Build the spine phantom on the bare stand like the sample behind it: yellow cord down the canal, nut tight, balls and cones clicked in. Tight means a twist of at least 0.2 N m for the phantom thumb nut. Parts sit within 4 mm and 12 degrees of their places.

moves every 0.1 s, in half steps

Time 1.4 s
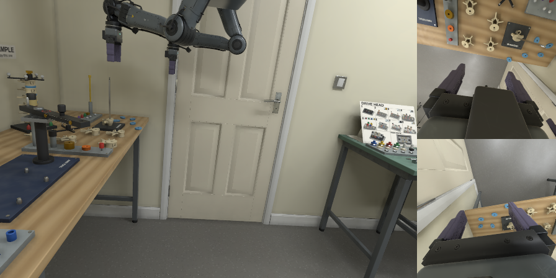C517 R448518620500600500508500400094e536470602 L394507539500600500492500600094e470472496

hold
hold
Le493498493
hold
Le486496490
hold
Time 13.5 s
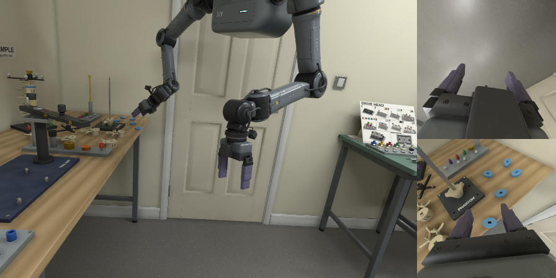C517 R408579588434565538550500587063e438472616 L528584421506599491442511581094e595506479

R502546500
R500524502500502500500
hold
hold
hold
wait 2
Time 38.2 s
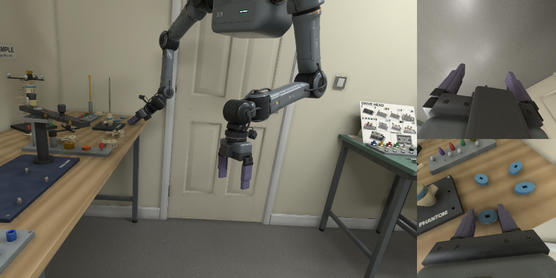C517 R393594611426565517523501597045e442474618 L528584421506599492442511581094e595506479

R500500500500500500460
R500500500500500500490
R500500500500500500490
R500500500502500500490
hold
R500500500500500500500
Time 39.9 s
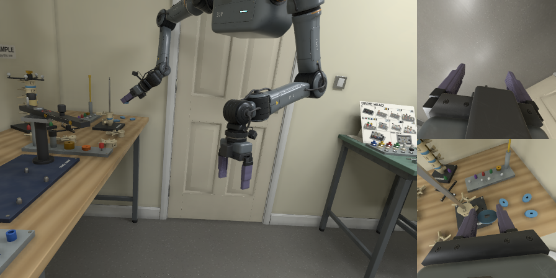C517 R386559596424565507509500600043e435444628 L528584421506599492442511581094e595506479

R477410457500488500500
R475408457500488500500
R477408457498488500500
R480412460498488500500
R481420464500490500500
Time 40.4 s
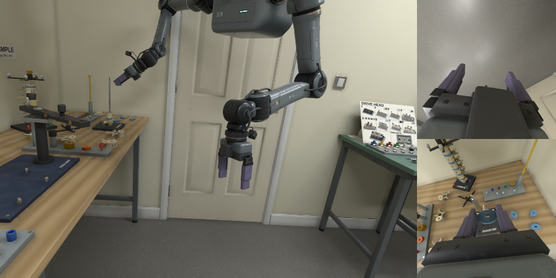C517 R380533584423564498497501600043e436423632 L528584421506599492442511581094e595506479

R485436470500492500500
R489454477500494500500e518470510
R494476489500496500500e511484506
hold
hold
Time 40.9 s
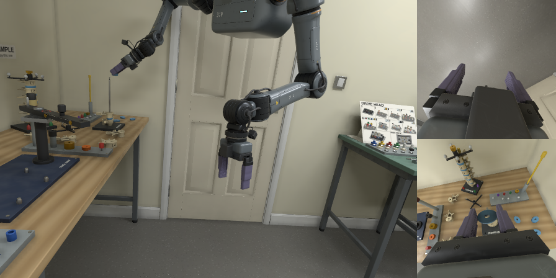C517 R377523580424564494492500600043e439416633 L528584421506599492442511581094e595506479

hold
hold
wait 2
R480500499
R463502497500502500500
R467502497
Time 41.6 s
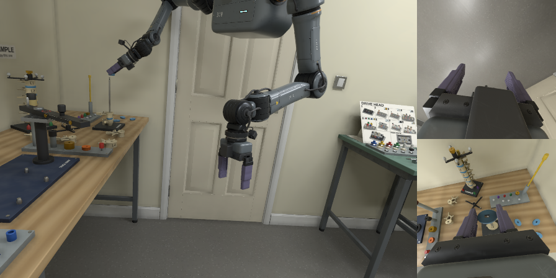C517 R372523579424564495493500600043e439417633 L528584421506599491442511581094e595506479

R480504499
R490508499
R496508499
R500506498
hold
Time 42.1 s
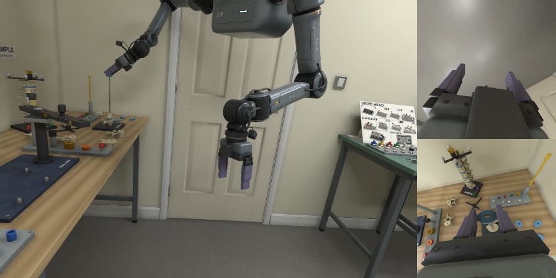C517 R370525579424564495493500600043e438419632 L529584421506599491442511581094e595506479

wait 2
R500502502
R502504502
R502510500
R500512500
R500508500
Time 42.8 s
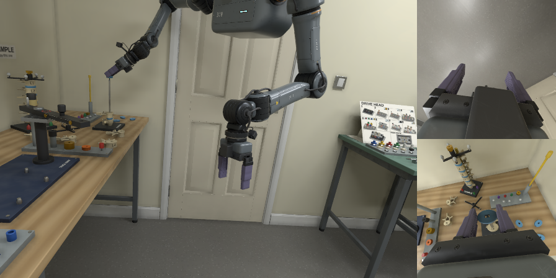C517 R370527579424564495493500600043e437420632 L528584421506599491442511581094e595506479

hold
hold
R500514500
R500526500
R500534500
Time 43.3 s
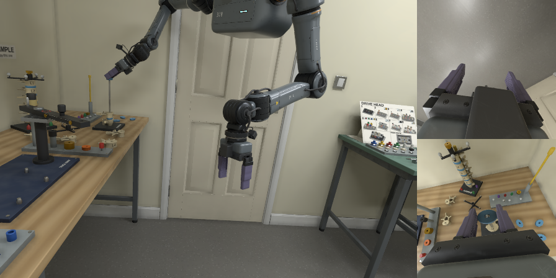C517 R370530579424564495493500600043e436423632 L528584421506599492442511581094e595506479

R500540502
R500554500
R500570500
R500588500
R500598500500500500500
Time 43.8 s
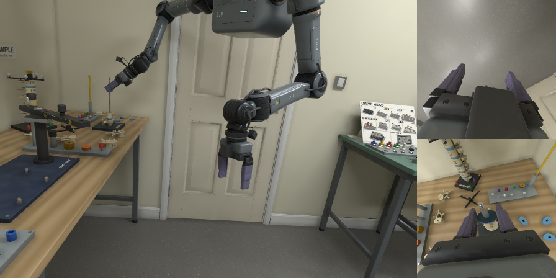C517 R370547579424565495493500600043e433438628 L528584421506599491442511581094e595506479

R500596500
R500588500
R500572500
R502556500
R500540502
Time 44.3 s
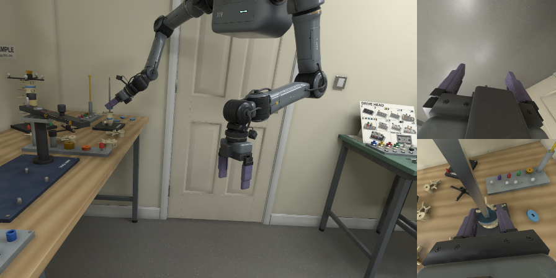C517 R370569579424564495493500600043e433457622 L529584421506599491442511581094e595506479

R500528500500500500514
R500514500
hold
hold
hold
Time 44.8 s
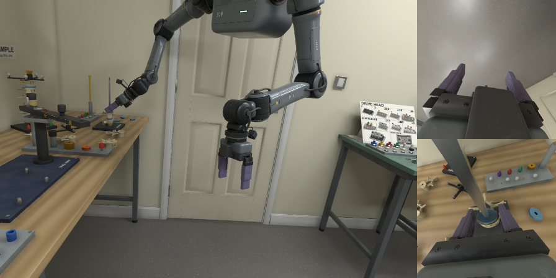C517 R370573579424564495493500600057e433460620 L528584421506599492442511581094e595506479

R500500500
hold
hold
R522484501
R546470499
R560470479500504500500
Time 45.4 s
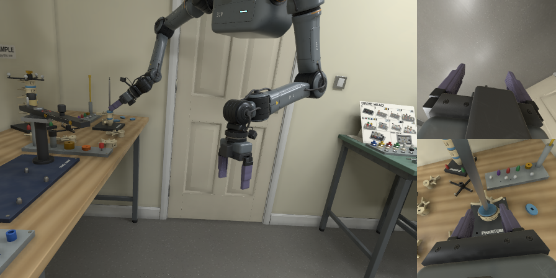C517 R377569579424565495494500600057e434457622 L528584421506599492442511581094e595506479

R559478451500508500503
R549498422500510500500e496538474
R535514406500512500500
R525518397500512500500
R528518399500512500500
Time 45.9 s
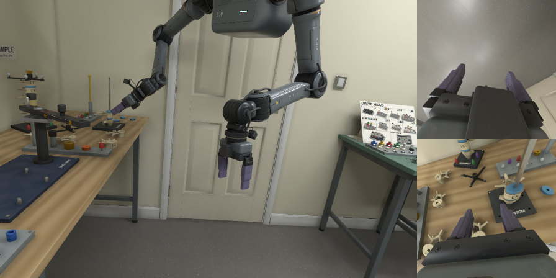C517 R388570556424565503504500600060e433468614 L528584421506599491442511581094e595506479

R528518401500512502500
R528520401500514502500
R528520401500514500500
R528518401500512500500
R528518401500512500500
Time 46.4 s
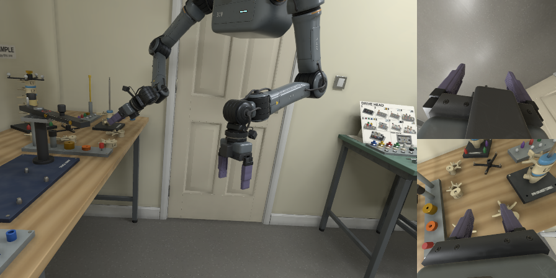C517 R396575529424564512516500599060e434487591 L528584421506599491442511581094e595506479

R528518401500514500500
R526518405500512500500
R524518416500510500500
R518524441500508500500
R511528464500506500500
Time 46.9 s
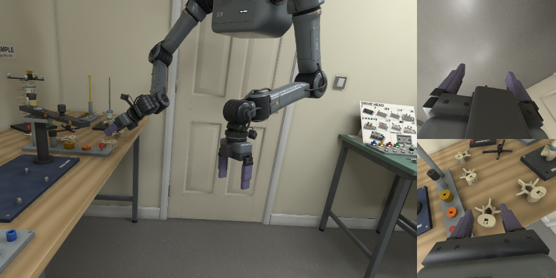C517 R402581507426564520526500597060e440497567 L529584421506599491442511581094e595506479

R506518487
R502506498
hold
hold
hold
hold
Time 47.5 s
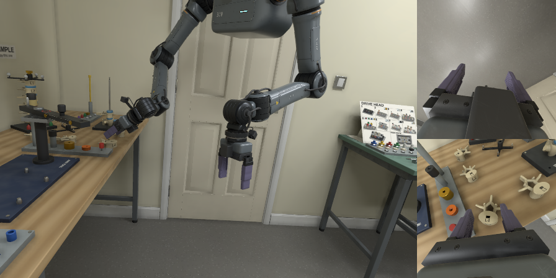C517 R402583506426564520527500596060e443499564 L528584421506599492442511581094e595506479

hold
hold
R500520498500498500500
R498538498500496500500
R500542500500496500500
R500536500500496500500
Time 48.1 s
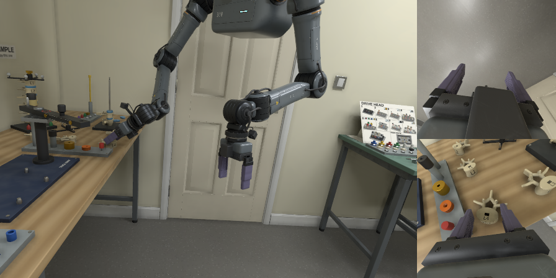C517 R402590506426564519524500597060e447501563 L529584421506599491442511581094e595506479

R500528500
R500522498
R500512500
hold
hold
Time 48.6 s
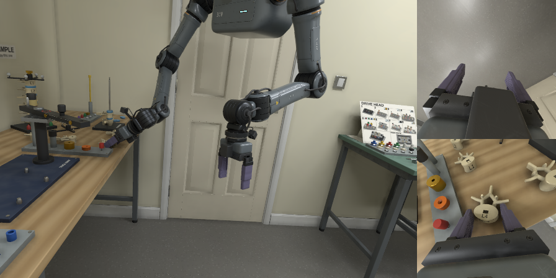C517 R402594506425564518524500597060e450503561 L528584421506599492442511581094e595506479

R500500500500500500460
R500500498500500500460
R500500498500500500460
R500500500
hold
R500500500500500500460
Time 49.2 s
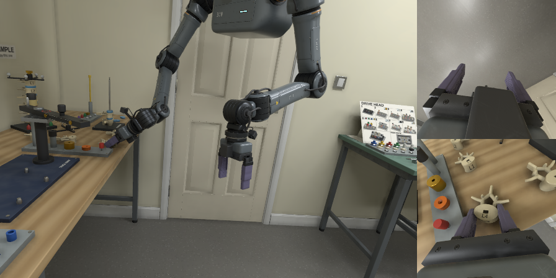C517 R402594506425564518524500597048e450503561 L528584421506599492442511581094e595506479

R500500500500500500490
R500500500500500500490
R500500500500500500490
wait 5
R497476508500498498500
R491450520500494500500
R476438540500490500500
R470434555500488500500
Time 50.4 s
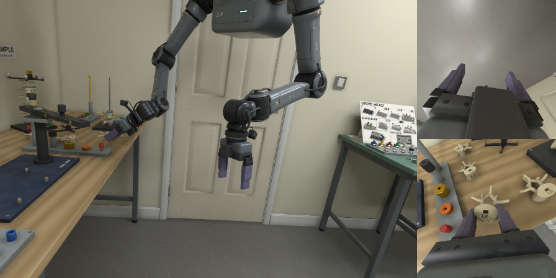C517 R399585510425565514519500598048e442498570 L528584421506599492442511581094e595506479

R467430563500486502500
R467430563500484502500
R465430564502484500500
R465430564502484500500
R467430563500484500500
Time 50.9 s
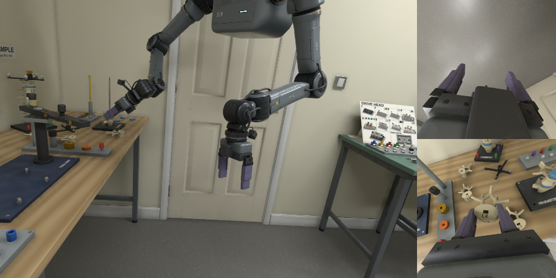C517 R391566527424565504505500600048e431481595 L528584421506599492442510581094e595506479

R467430563498486500500
R467430563500486500500
R467428562500484500500
R467430562500484500500
R467432563500484500500
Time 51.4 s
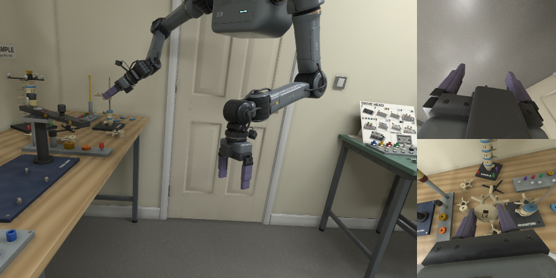C517 R382546545424565493490500600048e430457619 L528584421506599492442510581094e595506479

R467432565500484500500
R467432565500484500500
R466436568500484500500
R464444570498484500500
R462454572498484500500
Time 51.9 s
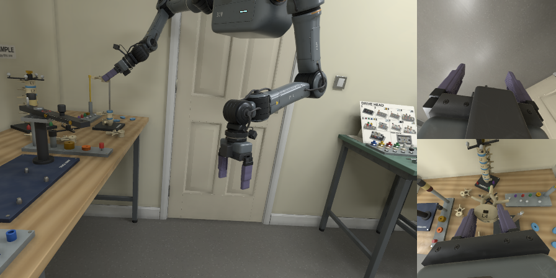C517 R372528563426564481475500597048e435427630 L528584421506599492442511581094e595506479

R466464570500484500500
R472476559500488500500
R478486542500492500500
R489492522
hold
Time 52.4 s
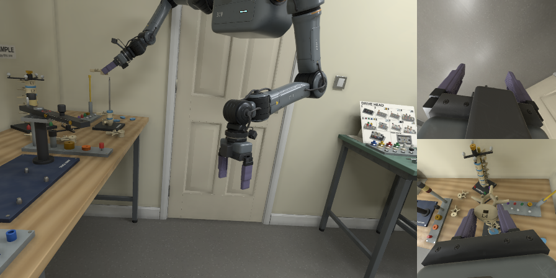C517 R366522577428564473466501594048e439414632 L528584421506599492442511581094e595506479

R500500500
hold
hold
hold
hold
R515500506500496500500
